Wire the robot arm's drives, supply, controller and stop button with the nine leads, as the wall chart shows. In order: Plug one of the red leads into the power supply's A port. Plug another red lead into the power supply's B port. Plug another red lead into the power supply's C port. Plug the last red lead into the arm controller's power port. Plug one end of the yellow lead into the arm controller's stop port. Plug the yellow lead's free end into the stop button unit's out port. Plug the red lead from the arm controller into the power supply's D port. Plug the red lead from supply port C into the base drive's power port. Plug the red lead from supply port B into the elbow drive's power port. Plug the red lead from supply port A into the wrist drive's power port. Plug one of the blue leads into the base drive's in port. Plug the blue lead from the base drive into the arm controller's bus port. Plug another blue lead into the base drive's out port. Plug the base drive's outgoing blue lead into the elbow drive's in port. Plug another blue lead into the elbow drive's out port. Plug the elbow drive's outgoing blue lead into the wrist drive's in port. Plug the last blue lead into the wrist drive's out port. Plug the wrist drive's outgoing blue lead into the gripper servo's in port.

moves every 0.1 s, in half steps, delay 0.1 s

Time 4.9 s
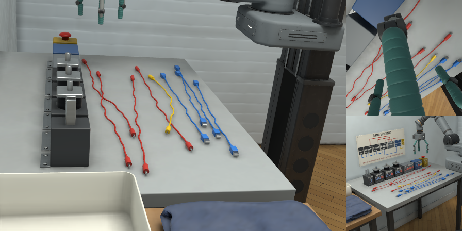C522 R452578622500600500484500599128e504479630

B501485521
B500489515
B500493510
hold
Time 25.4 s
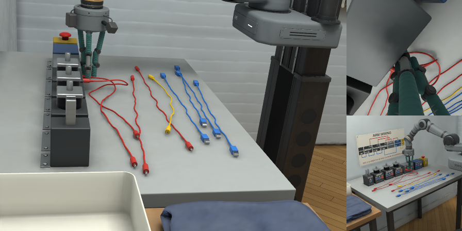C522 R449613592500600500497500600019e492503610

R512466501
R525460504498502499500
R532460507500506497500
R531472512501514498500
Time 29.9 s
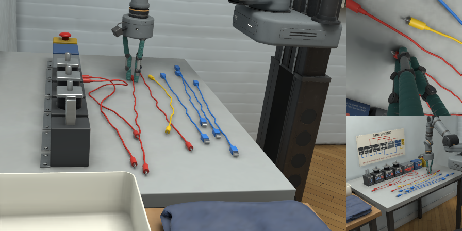C522 R481623627500600500600500501018e499493628

R500484500500498500500
R500468497500494500500
R496466495500486500500
R493470492500476500500
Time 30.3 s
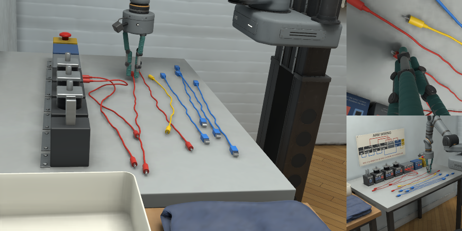C522 R481618627500600500600500505018e501490627

R489468489500466500500
R484462485500458500500
R477456477501450498500
R472456468501442498500
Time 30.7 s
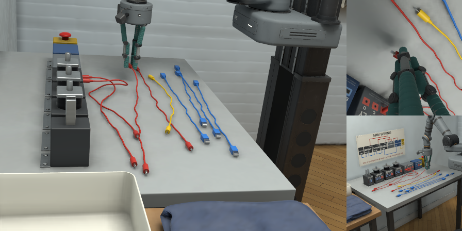C522 R478611625500600500596500528018e504484626

R462466461500436500500
R457476454500434500500
R454486452498436499500
R452494450497436500500
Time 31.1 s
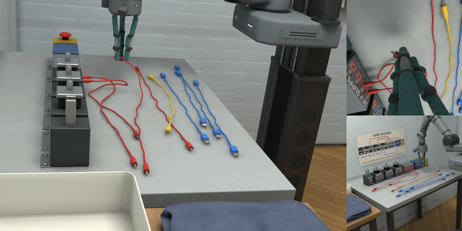C522 R470603617500600501572499569018e505482622

R451504452499436502500
R453508453499438502500
R459516461499444502500
R466522471499452502500
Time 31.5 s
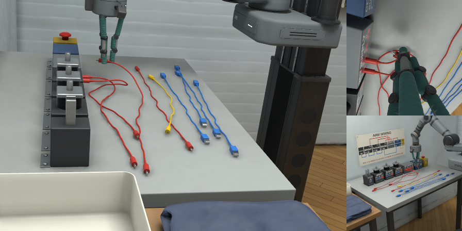C522 R459604605500600501526499597018e500488617

R476526482499460502500
R483528492499468502500
R488530496499480502500
R490528497500490500500
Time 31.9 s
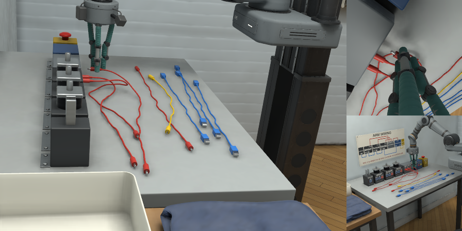C522 R454609601500600501500499600018e495495615

R491518498
R497506500
R500498500499500502500
R502498501
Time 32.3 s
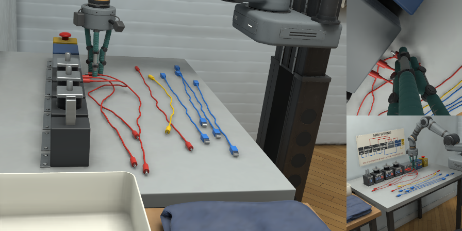C522 R453613601500600500495500600018e493498615

hold
hold
hold
hold
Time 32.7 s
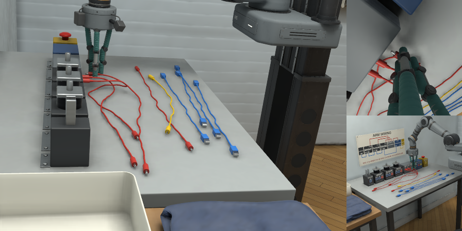C522 R453613601500600500495500600018e493498615

hold
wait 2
R498500499
R494500498
R491500498500502500500
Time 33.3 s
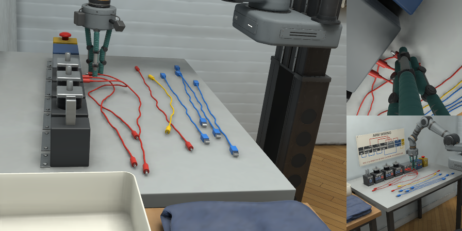C522 R453613601500600500495500600018e493498615

R490500497
R490498497
R490498497
R491500498
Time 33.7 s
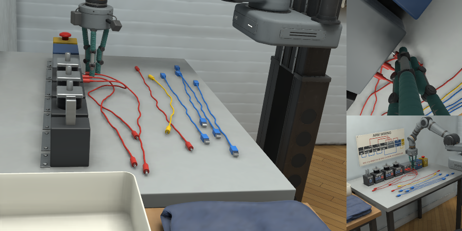C522 R450613600500600500496500600018e492499615

R488500499
R490500497
R490500497499500502500
R487500497499500504500
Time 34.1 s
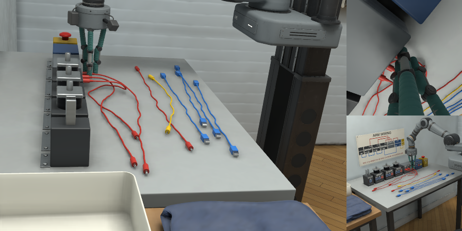C522 R449613600500600500496500600018e491501615

R485500496498500506500
R481500495498500506500
R478500496
R476500494
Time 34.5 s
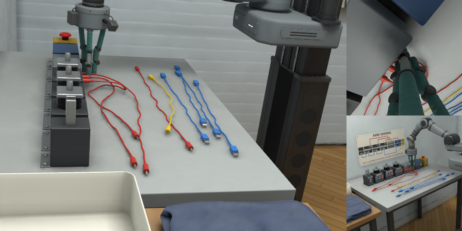C522 R448613600499600500497500600018e491501615

R472500494
R474500495
R497502500499498502500
R497500500
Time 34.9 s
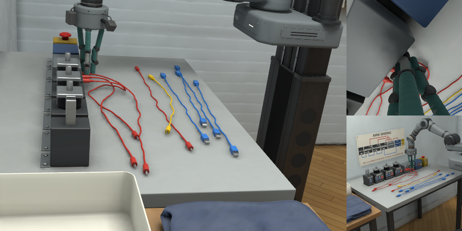C522 R447613600499600500497500600018e490503615

hold
R498500499502500501500
hold
hold
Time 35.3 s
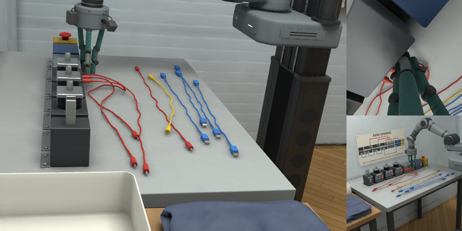C522 R447613600498600499496500600018e491501615

R498498499498500503500
R500498500
hold
R500498500
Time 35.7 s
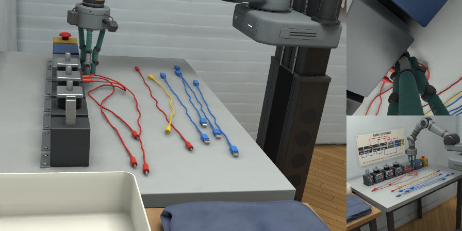C522 R447613600497600499497501600018e491500615

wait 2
R501498498502500497510
R503494500503500492505
R506482502
R509466505
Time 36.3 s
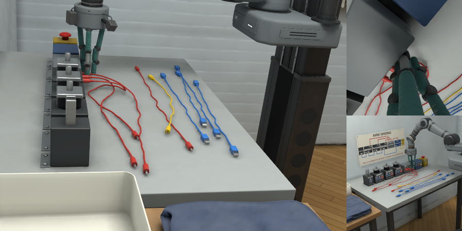C522 R447613599500600500497500600023e491502615

R525458507500502500500
R537458511500506500500
R540472521500516500500
R539484535501528498500
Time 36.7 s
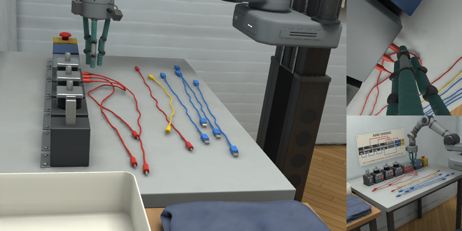C522 R452604601499600500499500600023e496493616

R540492553501538498500
R540494572501548498500
R547496587500556497500
R551500598498562499500
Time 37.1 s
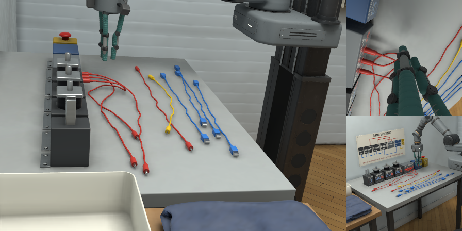C522 R461602612499600501527500596023e501485622

R553500607500568500500
R555500606501568498500
R553500602501566498500
R549500596501562498500
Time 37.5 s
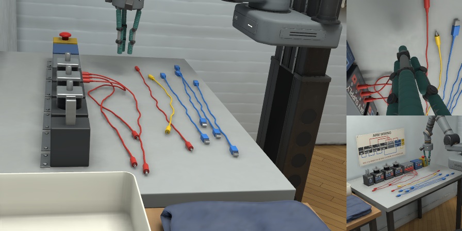C522 R472602635499600500570501571023e506479635

R542500586501554498500
R536500571501544498500
R528500555502534497500
R521500542501526498500
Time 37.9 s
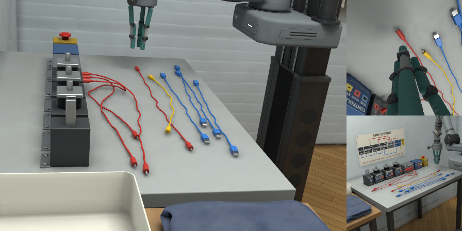C522 R482602654499600499593501537023e510476647

R512500524501516498500
hold
hold
hold
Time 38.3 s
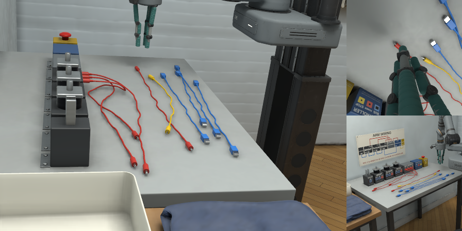C522 R485602660500600500597500524023e511475651

hold
R496520495500502500509
R494542488499504502500
R492558484500506500500
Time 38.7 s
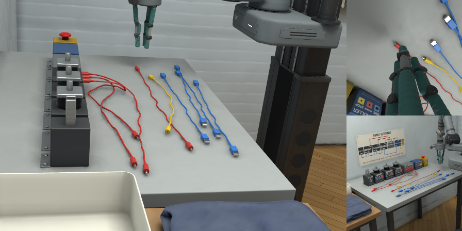C522 R485603659500600500597500524023e509477651

R492562484502508501500
R496556489
R500546497
R500534500
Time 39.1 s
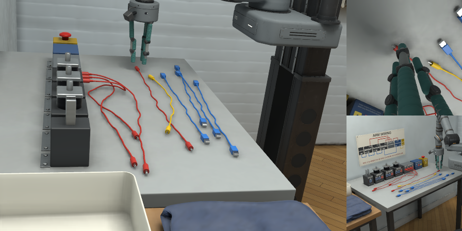C522 R483616656500600500598500519032e500486651

R500526500
R498516499
hold
R497500500
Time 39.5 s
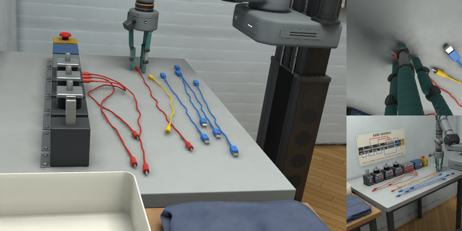C522 R483623656500600500598500519032e496491652

hold
R500500500
hold
R500500500500500500482
R501500498
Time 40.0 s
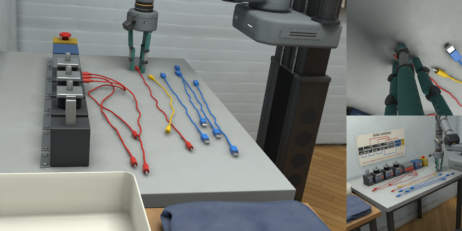C522 R483623656500600501598500519032e496491652

hold
hold
hold
hold
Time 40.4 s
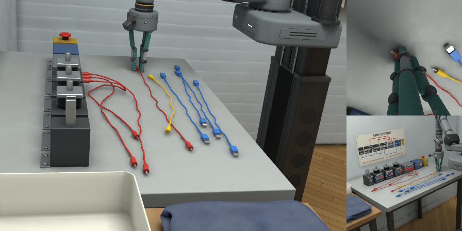C522 R483623656500600501598500519019e496491652

R500500500500500500495
hold
hold
hold
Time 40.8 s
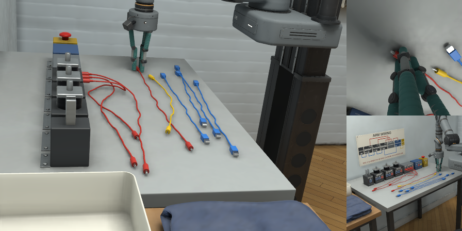C522 R483623656500600501598500519018e496491652

hold
R500482500500498500500
R498466499500496500500
R494460495500486500500
R489462491498474499500
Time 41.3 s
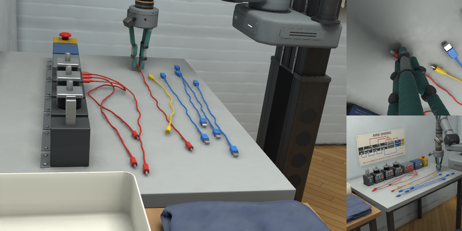C522 R483619656500600501598500521018e498488651

R481458485500464497500
R472452481500456500500
R456452471500444500500
R442458460500438500500
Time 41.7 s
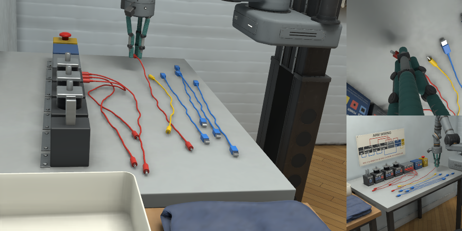C522 R479609653500600501589500546018e503481647

R431474452500434500500
R426490448500434500500
R424500448498434499500
R425504450499434502500
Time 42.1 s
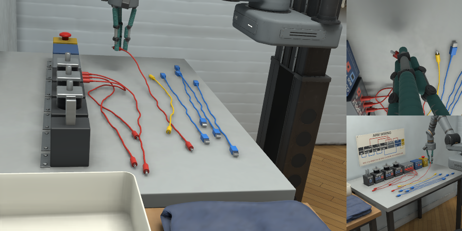C522 R466603644500600501561499579018e500482641

R433510456499440502500
R444518464499448502500
R460528477498458503500
R473532489498468503500
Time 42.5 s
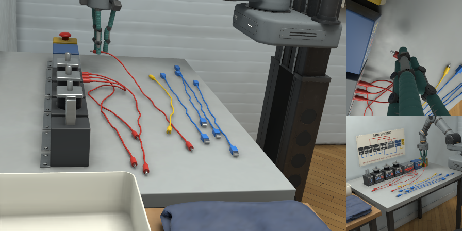C522 R450605633501600501513499599018e492490636

R481534495499480502500
R487532497499488502500
R493520499
hold
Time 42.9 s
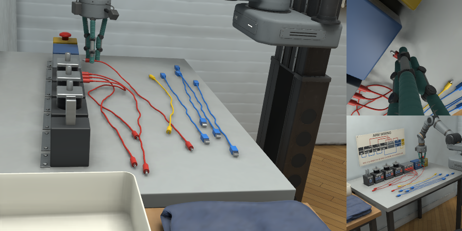C522 R446611631501600500497500600018e487497636

R502500501
hold
hold
hold
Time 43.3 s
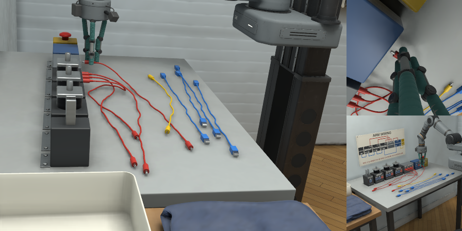C522 R445613631500600500495500600018e487497636

R497500498
R492500497
R490500497501500498500
R490500497
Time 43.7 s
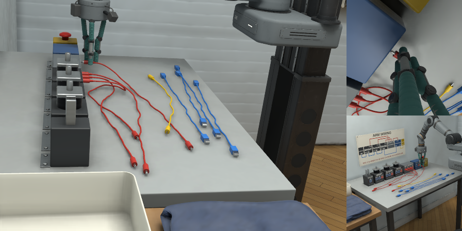C522 R444613631500600500495500600018e486498636

R490500497
R490500500
R490500500500500503500
R487500497
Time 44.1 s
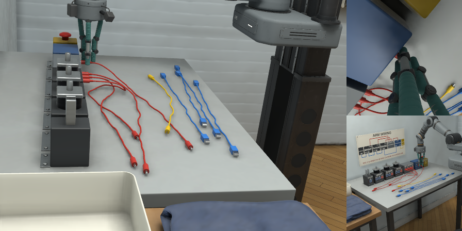C522 R442613630500600500495500600018e485500636

R485500496
R482500497499500504500
R480500497
R478500496
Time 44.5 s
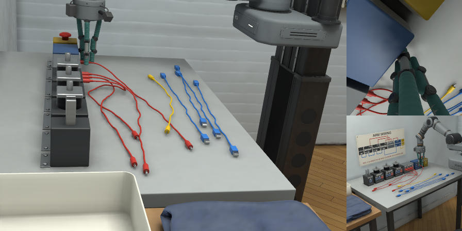C522 R441613630500600500496500600018e485501635

R474500495
R469500494
R497502500500500500500
R497500500499498502500
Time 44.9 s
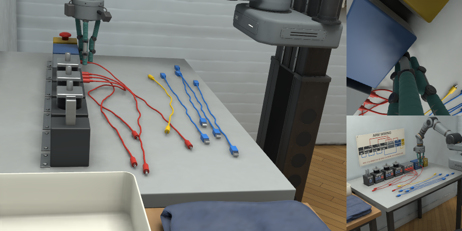C522 R440613630500600500497500600018e484502635

hold
hold
hold
hold
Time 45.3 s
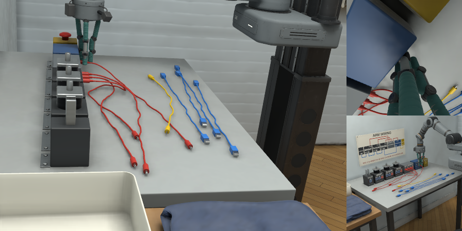C522 R440613630500600500496500600018e485501636

R500500500500500503500
R502500501
R502498501
hold
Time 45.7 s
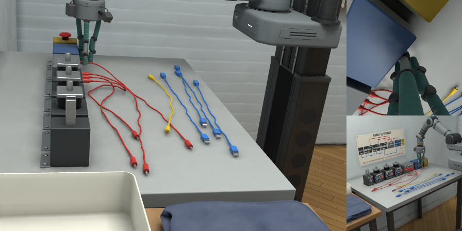C522 R440613630498600500496500600018e485500636

hold
R502498501501500498510
R503496502501500496505
R509480502
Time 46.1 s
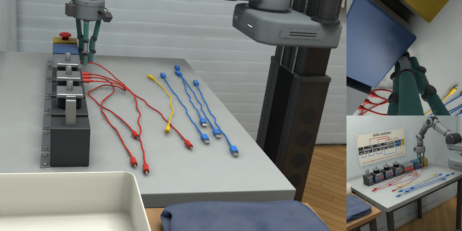C522 R440613630499600500496500600018e485500635

R514462501
R532454497500496500500
R550456491500490500500
R560470458500478500500
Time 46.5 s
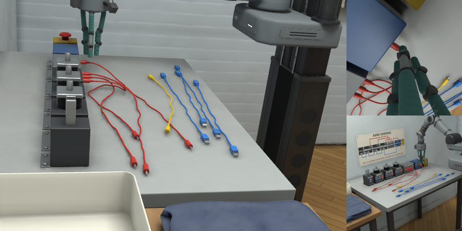C522 R446605630500600500494500600023e489494636

R566486422501468498500
R565496396501464498500
R563500387501462498500
R564500385501460498500
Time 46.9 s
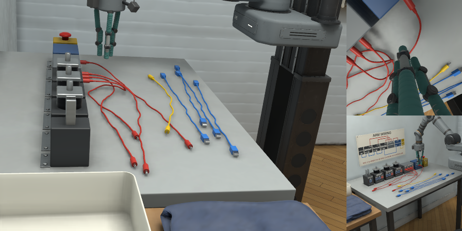C522 R458602615499600500474500596023e498486626

R566500386500460497500
R564500385500460497500
R564500385498460499500
R564500385500460500500
